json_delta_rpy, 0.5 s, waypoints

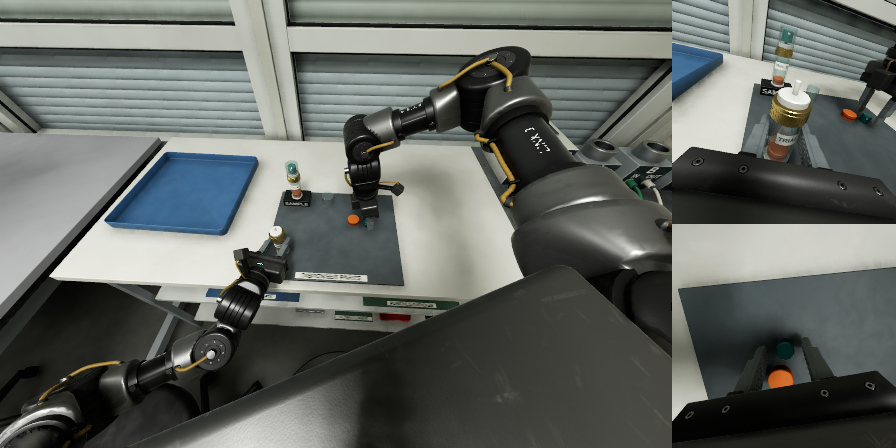R 496 -275 835, -5 -16 -99, -97 26 1, 47. L 498 4 860, 81 -54 -21, -55 -83 1, 36. Head -20 53. Camera 120 -26 1391, 57 -21 -80, -35 -94 0

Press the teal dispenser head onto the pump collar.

{"right": {"position": {"x": -0.2, "y": -0.2, "z": -9.4}, "rotation": {"roll": 0.0, "pitch": 0.0, "yaw": -1.0}, "grip": 0.06}, "left": {"position": {"x": 0.1, "y": 0.1, "z": -0.9}, "rotation": {"roll": 0.0, "pitch": 0.2, "yaw": 0.0}, "grip": 0.01}, "head": {"pan": 0.2, "tilt": 0.0}}
